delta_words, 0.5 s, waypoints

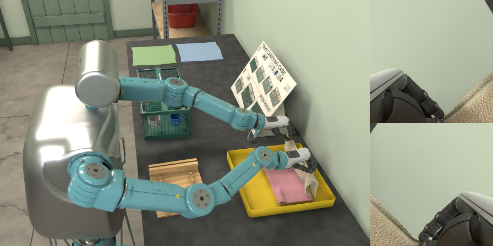R 434 920 951, 59 80 11, 79 -60 16, 0, tips 15 38 124, 22 51 126, 3 46 124. L 406 921 1127, 59 80 7, -80 60 -10, 0, tips 16 -36 125, 22 -51 126, 3 -49 126. Base. Camera 1855, 0 60 80, 100 1 0

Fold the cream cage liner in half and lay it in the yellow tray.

R left 25 down 27 near 4 tipaway 0t504535482i496476488m502491494 L left 25 down 26 near 3 tipaway 0t504463482i496527486m503513492 B500500500
